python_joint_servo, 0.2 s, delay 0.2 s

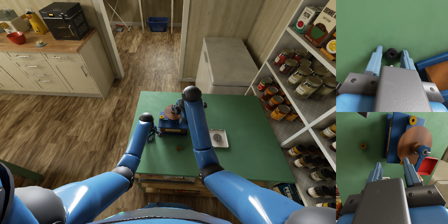R joints -19 24 103 4 -113 -89, 559 -35 243, 21 14 -97, 91 33 25, 49. L joints -8 17 72 0 -90 60, 535 149 12, 0 1 -100, 79 -62 -1, 44. Torso joints 845. Base. Camera 104 4 864, 61 4 -79, 6 -100 0
right.servo_j([-0.333, 0.426, 1.802, 0.069, -1.980, -1.558])
right.gripper.move(0.049)
left.servo_j([-0.147, 0.303, 1.263, -0.005, -1.571, 1.052])
left.gripper.move(0.044)
torso.move(0.845)
base.move(0.000, 0.000, 0.000)

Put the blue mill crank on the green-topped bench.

right.servo_j([-0.320, 0.740, 1.366, 0.094, -1.982, -1.278])
left.servo_j([-0.147, 0.303, 1.264, -0.005, -1.572, 1.052])
